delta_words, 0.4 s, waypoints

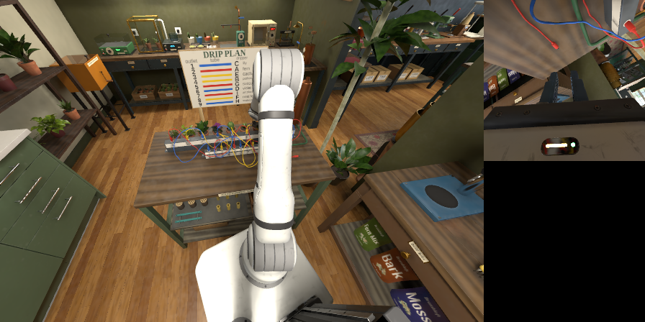R 219 554 656, 67 74 10, 21 -32 93, 20. Base. Head -26 49. Camera 719, 0 75 66, 100 0 0

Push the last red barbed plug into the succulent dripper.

R right 43 down 103 near 9 tipnear 18 ccw 20 tipright 11 B500500500
